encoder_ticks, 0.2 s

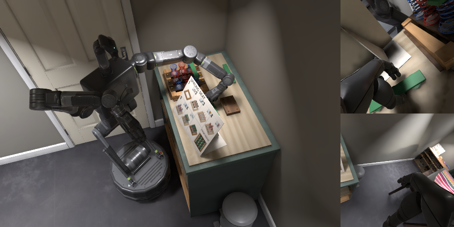R joints -9 146 39 114 -63 58 -125, 399 -174 463, 0 0 -100, 100 0 0, 96, tips 15 -12 123, 21 106 124, 4 106 125, -13 107 122, -28 104 102. L joints 77 62 -103 53 126 -94 -139, 375 496 55, 0 0 -100, 57 82 0, 43, tips 15 -18 124, 24 -76 125, 6 -76 125, -10 -40 66, -21 -39 59. Torso joints 369. Base. Camera 1108 -592 1607, -45 42 -79, 75 66 -8
1941,3707,2487,3343,1335,2708,631,96,15,-12,123,21,106,124,4,106,125,-13,107,122,-28,104,102,2926,2756,874,2656,3479,977,464,43,15,-18,124,24,-76,125,6,-76,125,-10,-40,66,-21,-39,59,369,0,0,2048

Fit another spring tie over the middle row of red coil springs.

1941,3707,2488,3343,1336,2709,631,96,15,-12,123,21,106,124,4,106,125,-13,107,122,-28,104,102,2918,2741,844,2635,3499,998,443,43,15,-18,124,24,-76,125,6,-76,125,-10,-40,66,-21,-39,60,369,0,0,2048
